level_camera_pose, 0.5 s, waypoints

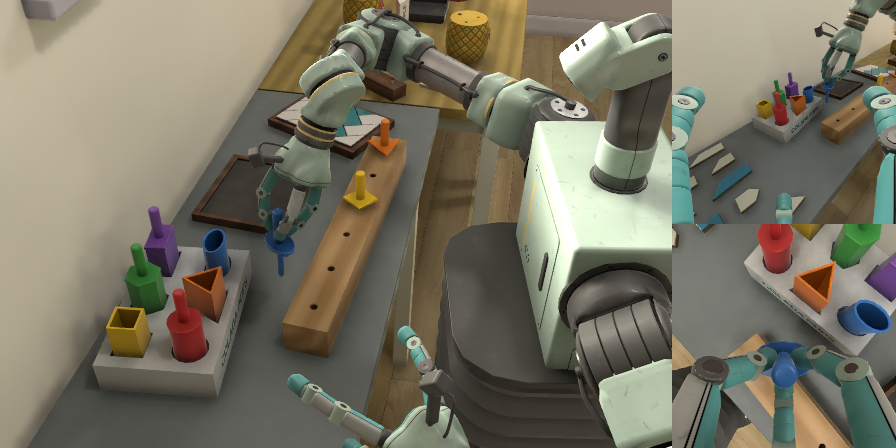R -99 735 888, -36 90 -26, -11 23 97, 14, tips 0 -15 146, 13 8 146, -13 7 147. L 10 642 498, -59 14 79, 72 -35 60, 142, tips 0 82 147, 71 -41 147, -71 -41 147. Base. Camera 943, -1 64 77, 100 2 0
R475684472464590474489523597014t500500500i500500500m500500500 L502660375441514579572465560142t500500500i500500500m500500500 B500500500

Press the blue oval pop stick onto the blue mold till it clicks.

R447678489461592502549520585000t500508496i491493494m511493493 L503660375441514579572465560142
